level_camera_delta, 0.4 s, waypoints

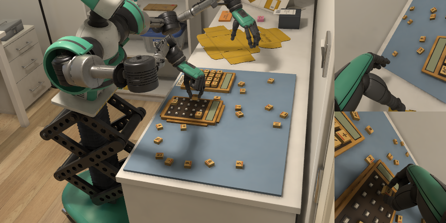R 36 769 1283, -7 97 -23, 98 2 -22, 6, tips 15 33 124, 15 64 125, 7 45 63, -10 43 56, -22 42 51. L 266 701 1588, -2 100 0, -61 -1 80, 96, tips 15 12 123, 21 -106 124, 4 -106 125, -12 -107 122, -28 -104 102. Base. Camera 844, -5 55 84, 100 9 0

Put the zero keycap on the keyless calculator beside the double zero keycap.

R442514550500509502494t502514496i502486496m500500500r500500500l500500500 L500501500 B500500500
